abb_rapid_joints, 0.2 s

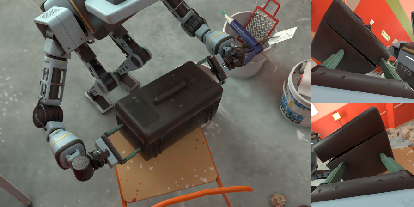R joints 76 46 -9 75 128 -91 115, 595 -333 712, 11 98 -14, 98 -13 -17, 105. L joints 78 16 -15 75 -63 88 -50, 601 92 686, -15 -98 8, -89 17 42, 106. Torso joints 133. Camera 1070 -650 1975, -35 34 -87, 71 71 -1
T_ROB_R: MoveAbsJ [75.6,46.5,-9.1,75.0,127.6,-90.8,115.3], vmax, fine, tool0;
T_ROB_R: g_MoveTo 104.7;
T_ROB_L: MoveAbsJ [78.3,16.3,-15.0,74.6,-63.1,87.8,-49.5], vmax, fine, tool0;
T_ROB_L: g_MoveTo 106.4;
Set_torso [132.5];

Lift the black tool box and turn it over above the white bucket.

T_ROB_R: MoveAbsJ [76.6,43.5,-9.7,83.9,126.2,-87.5,114.4], vmax, fine, tool0;
T_ROB_R: g_MoveTo 104.8;
T_ROB_L: MoveAbsJ [72.6,17.2,-13.5,79.0,-61.3,92.1,-60.5], vmax, fine, tool0;
T_ROB_L: g_MoveTo 105.8;
